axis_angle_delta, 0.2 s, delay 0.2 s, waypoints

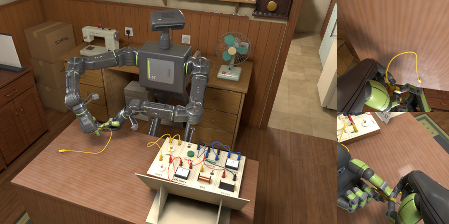R 485 -205 906, -54 8 -84, 71 58 -40, 1, tips 18 34 107, 19 55 108, 7 45 63, -10 43 55, -22 42 51. L 475 -188 917, 51 -85 -17, 44 8 90, 12, tips 15 -28 124, 15 -66 125, 7 -44 74, -10 -41 66, -22 -39 59. Base. Camera 1437 487 1827, -78 -25 -58, -32 95 1

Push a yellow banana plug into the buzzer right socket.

right position: 0.0 0.0 0.0; rotation: -0.24 -0.10 -0.97 0.7; gripper: 0.0; thumb: 0.2 1.3 -0.6; index: 0.3 -1.3 -0.9; middle: 0.0 0.0 0.0; ring: 0.1 -0.1 0.0; little: 0.1 0.0 0.0
left position: 0.0 0.0 0.0; rotation: 0.95 0.17 -0.26 0.4; gripper: 0.3; thumb: 0.0 -0.8 0.0; index: 0.0 0.6 0.0; middle: 0.0 0.0 0.0; ring: 0.0 0.0 0.0; little: 0.1 0.0 0.0
base: 0.0 0.0 0.0
